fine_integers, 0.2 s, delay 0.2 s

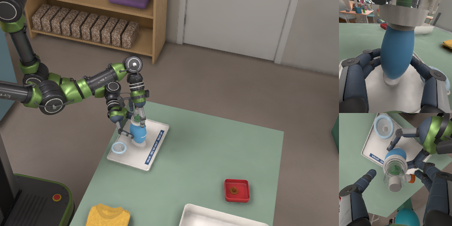R 612 144 1021, 0 0 -100, -56 83 0, 85, tips 0 -52 145, 12 51 147, -12 50 147. L 605 147 921, 86 -46 -22, -47 -88 2, 54, tips 0 36 145, 12 -36 146, -12 -35 146. Base. Camera 954 -1142 2414, -11 69 -72, 98 21 5
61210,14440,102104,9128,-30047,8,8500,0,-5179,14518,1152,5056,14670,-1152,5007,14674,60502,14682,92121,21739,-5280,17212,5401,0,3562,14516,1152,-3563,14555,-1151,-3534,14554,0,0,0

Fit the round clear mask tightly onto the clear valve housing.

59810,13207,106991,10537,-29840,3,8278,0,-5081,14517,1151,5034,14672,-1151,4930,14677,60439,14706,91986,21758,-5204,17155,3867,0,699,13784,1151,-1139,13927,-1152,-1021,13897,-19,17,2
